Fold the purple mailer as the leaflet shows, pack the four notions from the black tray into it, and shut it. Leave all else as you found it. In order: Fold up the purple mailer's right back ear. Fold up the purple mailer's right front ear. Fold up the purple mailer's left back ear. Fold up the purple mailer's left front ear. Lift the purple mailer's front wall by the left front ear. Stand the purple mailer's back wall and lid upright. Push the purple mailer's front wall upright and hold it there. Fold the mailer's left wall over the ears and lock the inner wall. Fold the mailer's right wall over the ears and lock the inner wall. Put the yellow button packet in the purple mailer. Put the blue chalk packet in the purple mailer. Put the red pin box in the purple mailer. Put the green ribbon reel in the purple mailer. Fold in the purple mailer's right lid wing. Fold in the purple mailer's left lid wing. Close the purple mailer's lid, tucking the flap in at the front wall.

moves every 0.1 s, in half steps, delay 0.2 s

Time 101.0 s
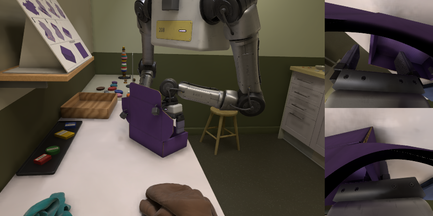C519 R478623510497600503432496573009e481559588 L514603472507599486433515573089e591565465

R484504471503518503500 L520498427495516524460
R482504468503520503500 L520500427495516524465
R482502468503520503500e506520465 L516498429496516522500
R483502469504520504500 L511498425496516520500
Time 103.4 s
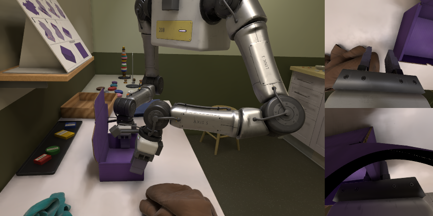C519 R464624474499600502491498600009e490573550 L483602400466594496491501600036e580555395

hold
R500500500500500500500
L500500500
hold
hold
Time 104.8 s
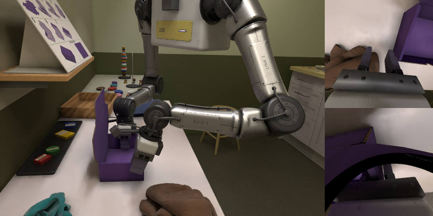C519 R464624474499600502491498600022e490573550 L483602401466594496491501600036e580555395

R503420500
R503408503500502500540
R498426513500502500540
R496454534501504501540
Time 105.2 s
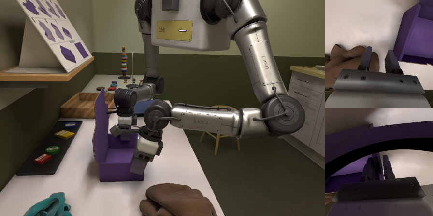C519 R464609474497600504492496600022e491573549 L483602400466594496491501600036e580555395

R491478570501510504540
R485492600501514504535e508478592
R478498618501516504500e508468609
R464500614500518506500e508466604
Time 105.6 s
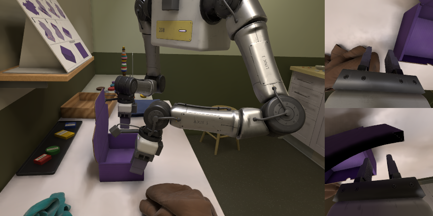C519 R462603488496600505499495600047e492570561 L483602400466594496491501600036e580555395

R449508593500518506500e499472579 L499500499
R426516565500518506500
R399524535500518506500
R379530516500518506500
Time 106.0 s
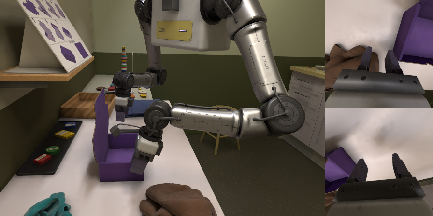C519 R451604508492600505512496599064e492564578 L483602401466594496491501600036e580555395

R370530497500518506500
R365524482500518506500
R366516468501518507500e415516437
R367512461501518507500e411512429
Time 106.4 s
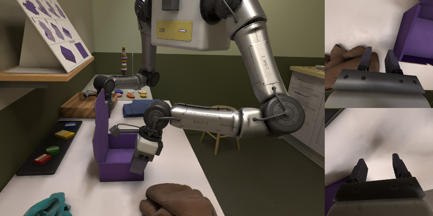C519 R424611508490599506526497597064e478568571 L483602400466594496491501600036e580555395

R370508459498518507500e414506427
R387506459498516507500
R421504469500512506500
R454502482
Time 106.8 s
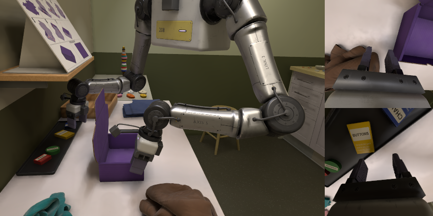C519 R399612501486599507537498593064e464569559 L483602400466594496491501600036e580555395

R480502493500502500500
R493502498
hold
L500500500
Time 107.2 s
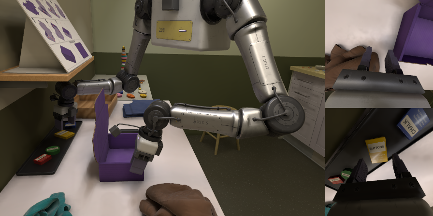C519 R390613498486599508541498591064e455569551 L483602400466594496491501600036e580555395

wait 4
R503500497
R504502496
hold
hold
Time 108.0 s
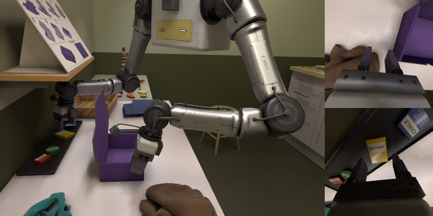C519 R390613497485599508541499591064e456569551 L483602400466594496491501600036e580555395

hold
R499512501
R497526503497502500500
R494536503
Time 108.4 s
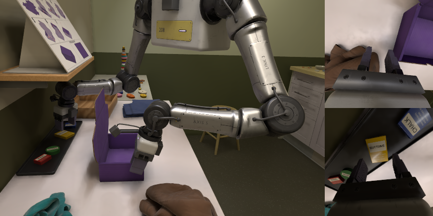C519 R391614497485599508541499591064e456569550 L483602400466594496491501600036e580555395

R494542503497502497500
R494538503
R496530501497500500500
R499518501
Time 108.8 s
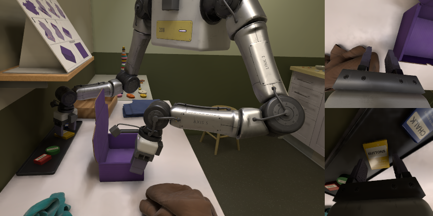C519 R389623498487599507542500591064e456569549 L483602400466594496491501600036e580555395

R500506500
hold
R499498499500500500497
R500500500500500500496
hold
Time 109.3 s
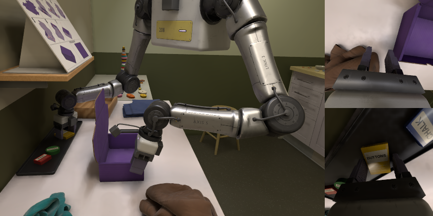C519 R389625498487599506542501591064e456569549 L483602400466594496491501600036e580555395

R501500501500500500497
hold
R500500500500500500497
hold
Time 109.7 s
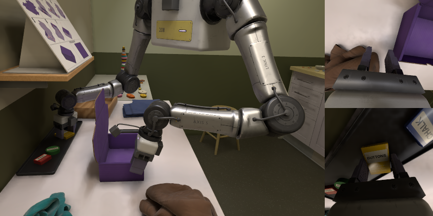C519 R389625498487599506542501591057e456569549 L483602400466594496491501600036e580555395

R500500500500500500497
hold
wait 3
R503480497
R506460497
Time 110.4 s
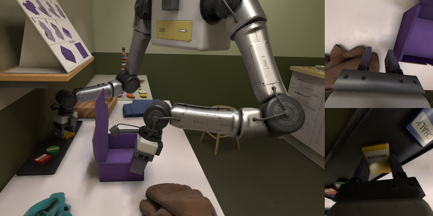C519 R389625498487599506542501591053e456569549 L483602400466594496491501600036e580555395

R518452502
R534454507501496499500
R563468518501492499500e536502543
R589482530499490499500e558502561
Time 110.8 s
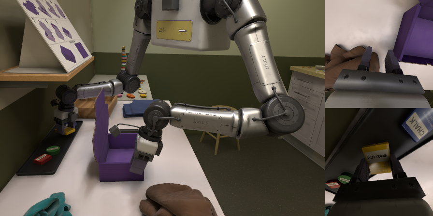C519 R392617498486599506542501591053e459569552 L483602400466594496491501600036e580555395

R613492538499488499500e577498570
R626492540501488499500e587492572
R630486533501486499500
R631480524499486499500
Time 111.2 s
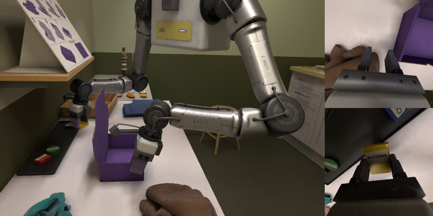C519 R412612505487599504534500594053e474569566 L483602401466594496491501600036e580555395

R630474514499486499500
R627470503501486499500
R611470482501488499500e555488515
R590474462500488497500
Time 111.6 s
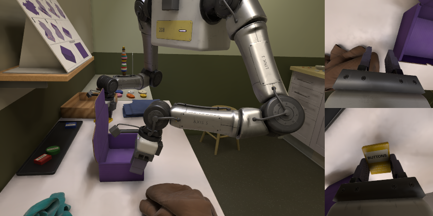C519 R440607509487599503524501597053e492565577 L483602401466594496491501600036e580555395

R564482434500486497500
R545490410500486500500
R528496385500486500500
R514500370500486497500
